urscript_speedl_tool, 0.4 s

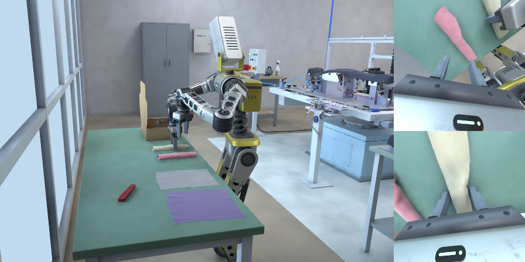R -120 562 1862, 0 100 0, -26 0 97, 48. L -66 438 1681, -4 98 18, 57 -12 81, 46. Base. Camera 580, 0 25 97, 100 -2 0

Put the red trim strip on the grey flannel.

speedl(in_tool([0.000, 0.000, -0.087, 0.00, 0.00, 0.00]), a=5) # right
rq_move(144) # right
speedl(in_tool([0.000, 0.000, 0.000, 0.00, 0.00, 0.00]), a=5) # left
rq_move(148) # left
set_base([0.000, 0.000, 0.000])
